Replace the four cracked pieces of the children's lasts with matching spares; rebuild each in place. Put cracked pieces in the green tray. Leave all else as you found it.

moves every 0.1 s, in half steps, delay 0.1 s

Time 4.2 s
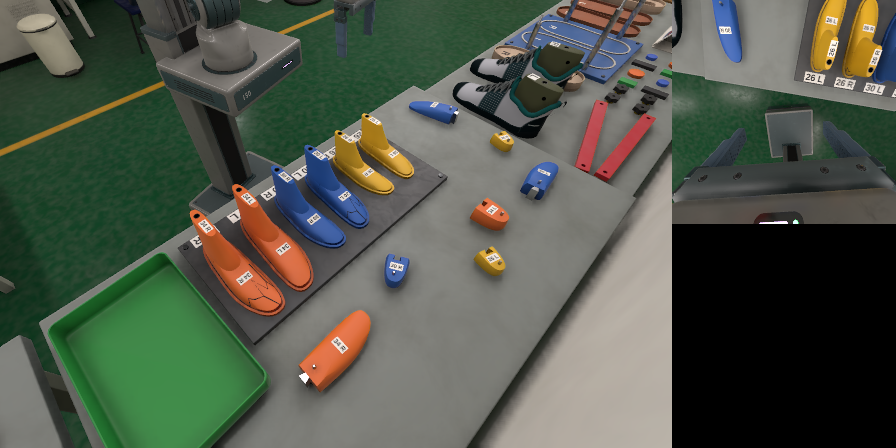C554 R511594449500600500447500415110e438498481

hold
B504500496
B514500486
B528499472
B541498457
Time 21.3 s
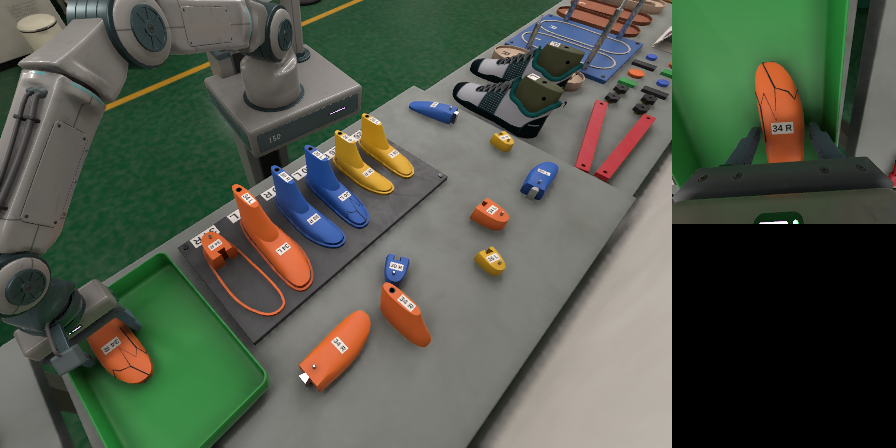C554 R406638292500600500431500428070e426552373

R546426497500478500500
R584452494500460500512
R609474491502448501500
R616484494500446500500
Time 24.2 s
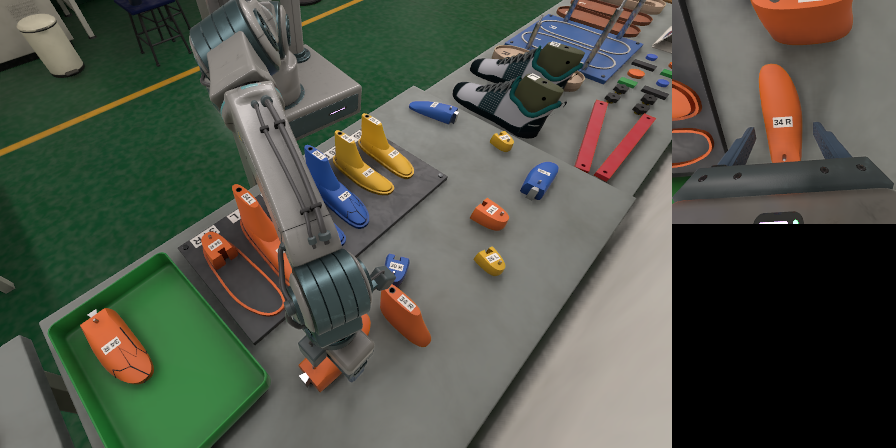C554 R497635287500600500570500428082e465556366

R500514500
hold
hold
R499500502500500500460
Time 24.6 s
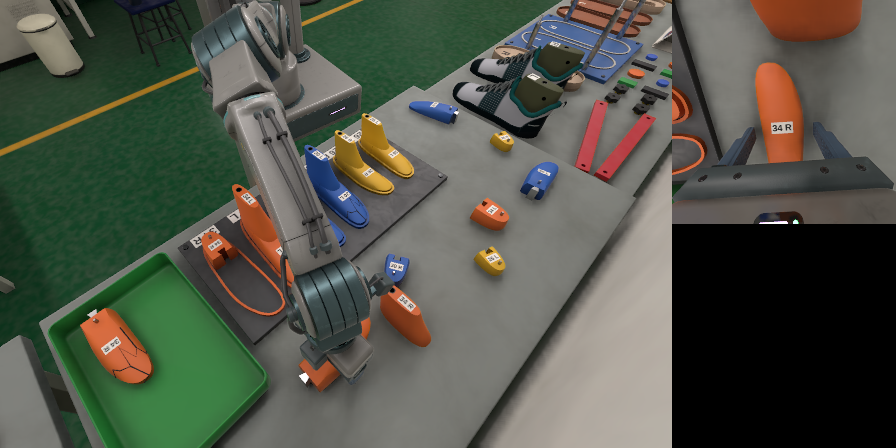C554 R497639286500600500570500428082e466558365

R500500500500500500460
R500500500500500500460
R500498500500500500490
R500498500500500500490
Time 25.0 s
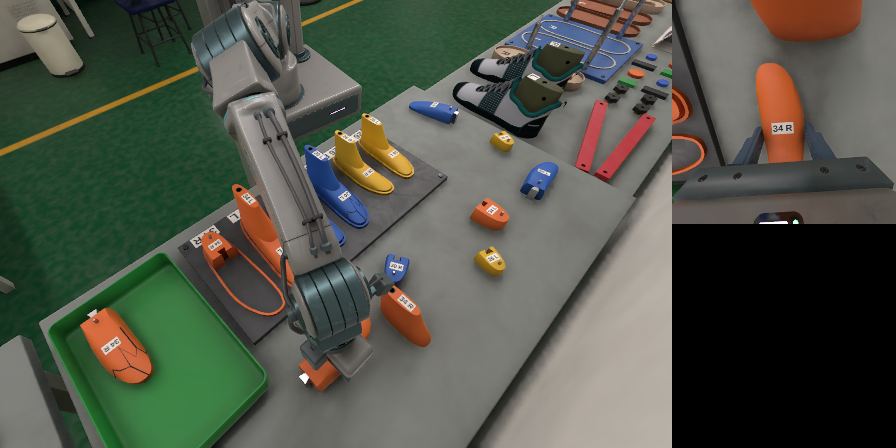C554 R497639287500600500570500428057e466558365

R500498500500500500490
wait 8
R487484510500512500500
R472468523500528500500
R447458542498554499500
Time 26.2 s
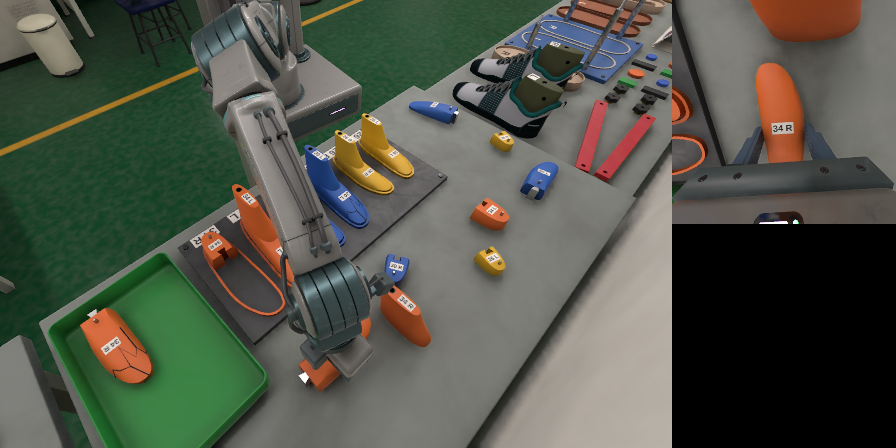C554 R497639287500600500568500426057e465557366

R432462555501572498500
R420466563501584498500
R419468565500586500500
R418470567502586501500
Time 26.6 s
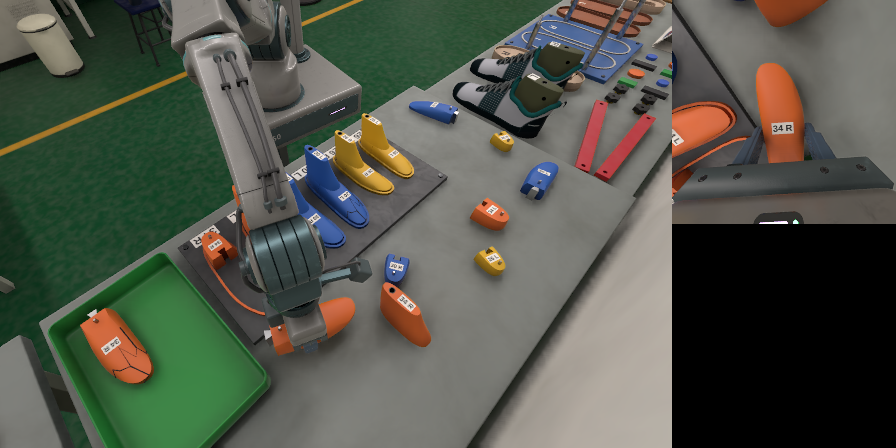C554 R484631297501600500527499404057e457539374

R420470568502586501500
R417474564502588501500
R422476564500586500500
R430486559500576500500
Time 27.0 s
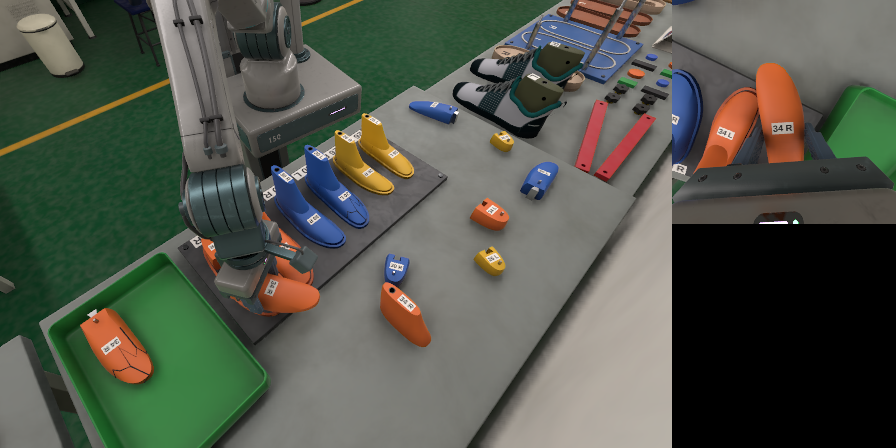C554 R469626309500600500473500404057e452524386

R443496549500562500500
R466502527502536501500
hold
hold
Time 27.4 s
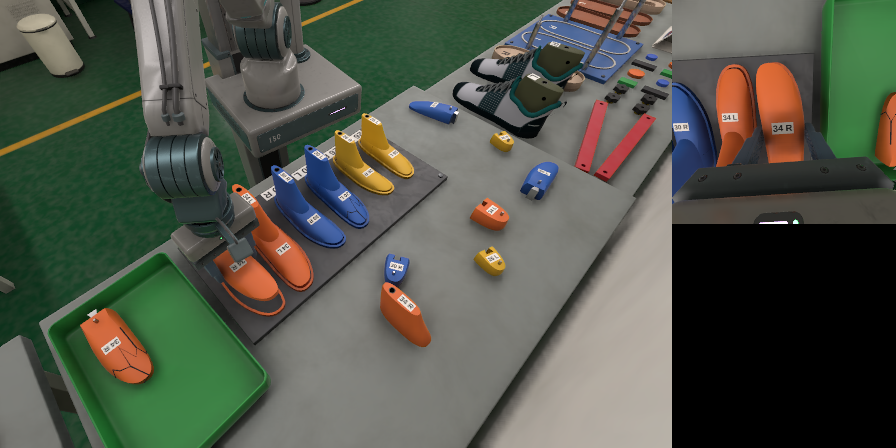C554 R455624321500600500429500430057e450517393

hold
hold
R500508500
R503516499503500499500
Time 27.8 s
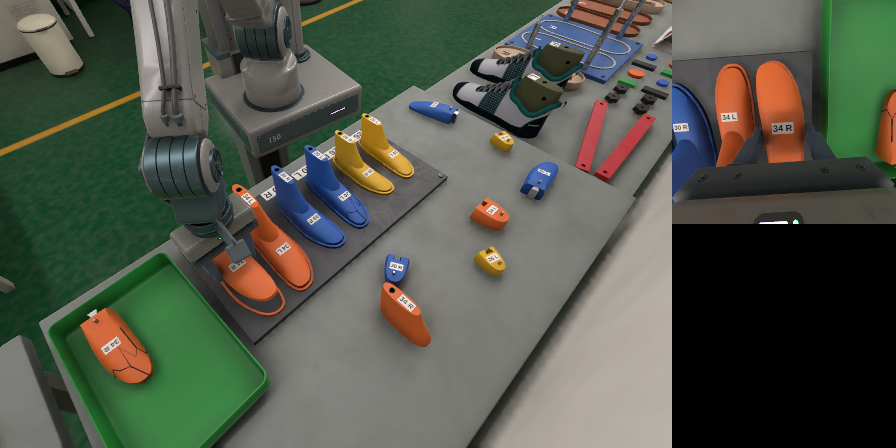C554 R455624321500600500429500430057e450517393

R503520499
R501518498
R499512502
hold
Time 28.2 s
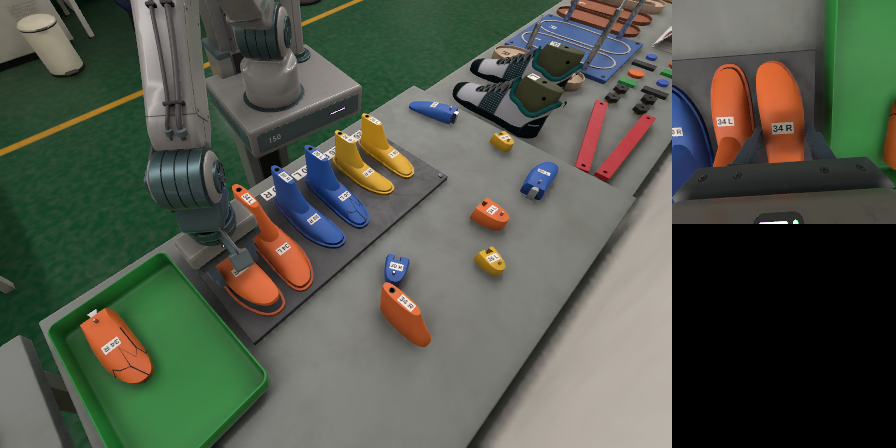C554 R455628320501600501429501430057e450519391

hold
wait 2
R500510500
R499522502498500499500e493508491
R499530502e492510488
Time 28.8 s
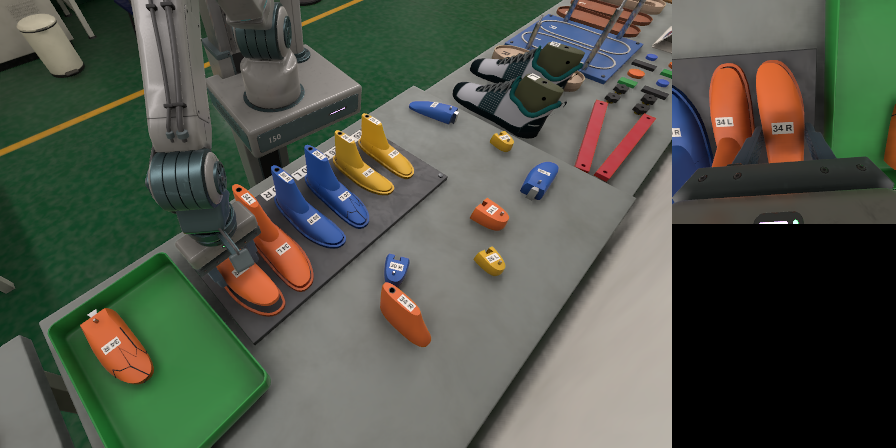C554 R455629320501600501429501430057e450519390

R499526502e495510490
R500522500e499510491
R500518500e499508491
R500510500e500504496
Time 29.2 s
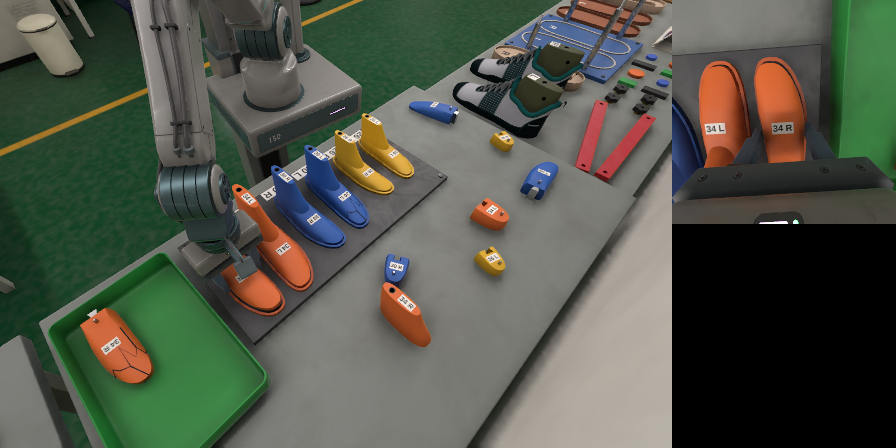C554 R455635321501600501429501430057e449522388

Re498500499
hold
hold
hold
R500502500500500500513
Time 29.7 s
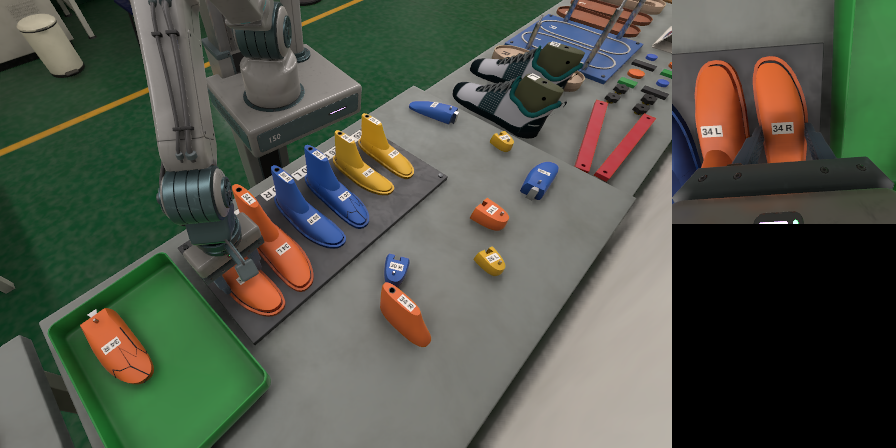C554 R455637321501600501429501430057e449522387

hold
hold
hold
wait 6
R502468501
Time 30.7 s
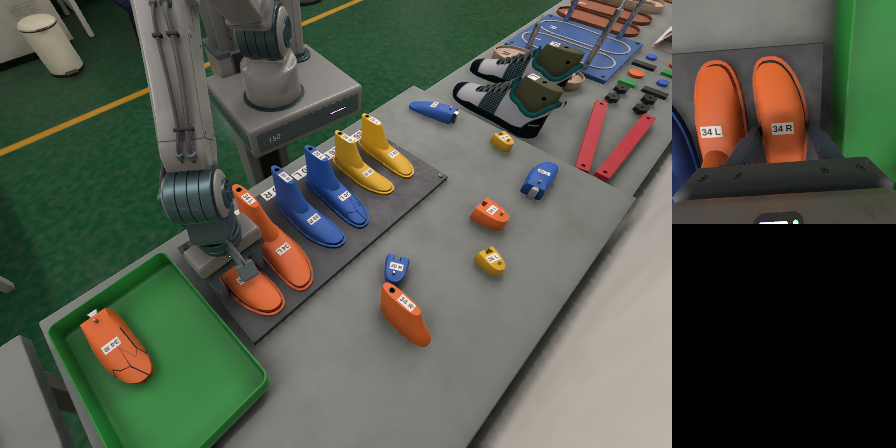C554 R455637321501600501429501430070e449522387

R507438498
R536428490
R569446482500500500485
R596468475
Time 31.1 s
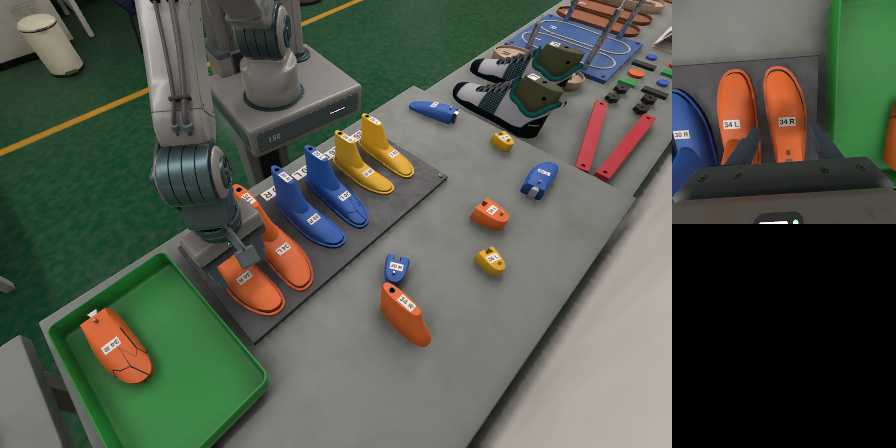C554 R460626320501600500429501430070e450518391

R602480475499502502500
R604490476
R604496474
R604498474
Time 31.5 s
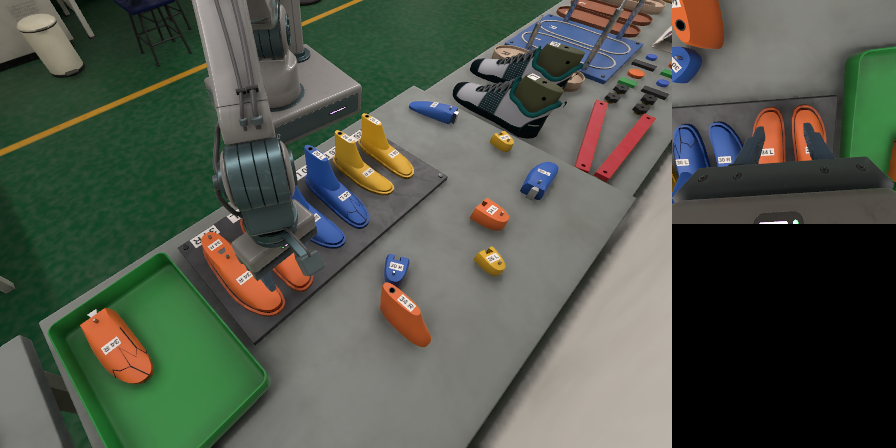C554 R478622315500600500428500430055e460520389

R604500474
R606502475
R604502474500502500500
R604502474
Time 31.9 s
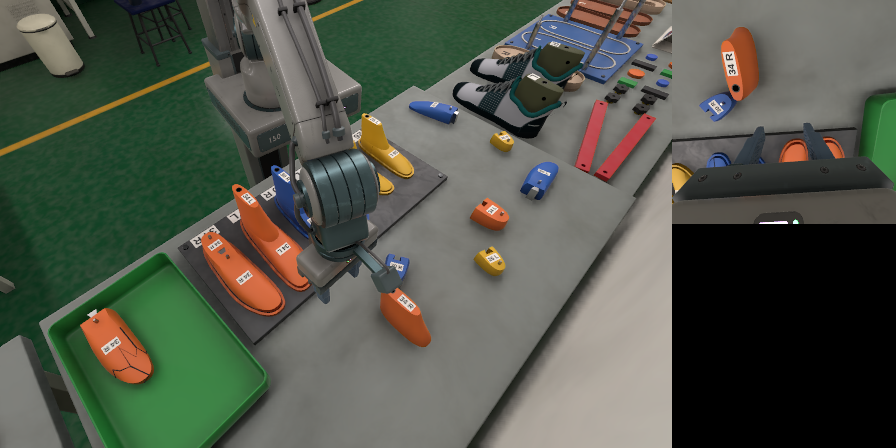C554 R500622310500600500428500430055e471527384

R603500473
R597500476498500499500
R583502479
R551502490
